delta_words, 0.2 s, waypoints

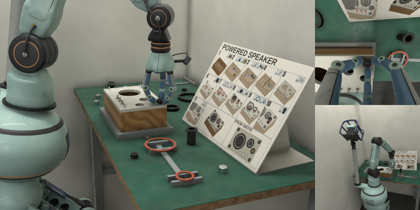R 10 368 1160, 0 100 1, -18 1 -98, 26, tips 0 -21 146, 17 10 146, -19 11 147. Base. Camera 481, 0 32 95, 100 0 0

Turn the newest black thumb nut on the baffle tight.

R right 0 ccw 30 open 1t500500501i501500500m500500500 B500500500
